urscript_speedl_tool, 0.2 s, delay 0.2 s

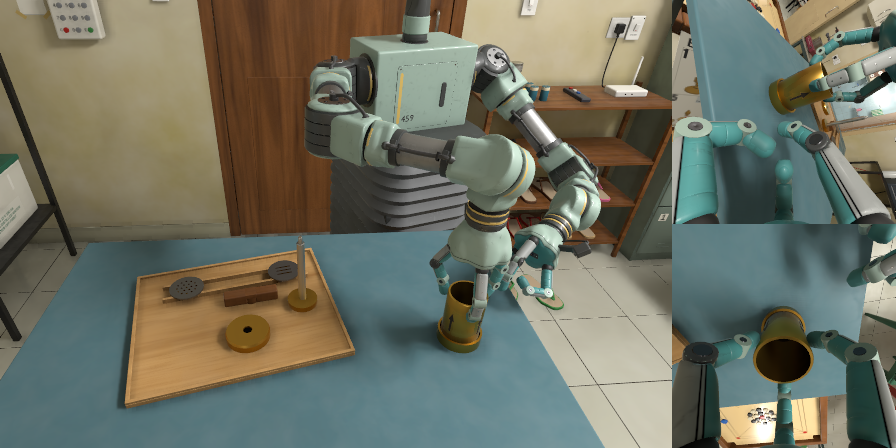R 225 509 554, 0 100 0, 82 0 -57, 61, tips 0 -39 146, 32 19 146, -34 20 146. L 318 547 629, -72 34 -61, -26 -94 -22, 9, tips 0 0 147, 16 -9 108, -16 -9 108. Base. Camera 1402, 1 55 83, 100 -1 0

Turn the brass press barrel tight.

speedl(in_tool([-0.001, 0.002, -0.001, 0.00, 0.01, -1.88]), a=5) # right
rq_move(123) # right
set_thumb([0.000, -0.012, 0.000]) # right
set_index([0.028, 0.015, 0.001]) # right
set_middle([-0.007, 0.004, 0.000]) # right
speedl(in_tool([0.000, 0.000, 0.000, 0.00, 0.00, 0.00]), a=5) # left
rq_move(239) # left
set_thumb([0.000, 0.000, 0.000]) # left
set_index([0.000, 0.000, 0.000]) # left
set_middle([0.000, 0.000, 0.000]) # left
set_base([0.000, 0.000, 0.00])
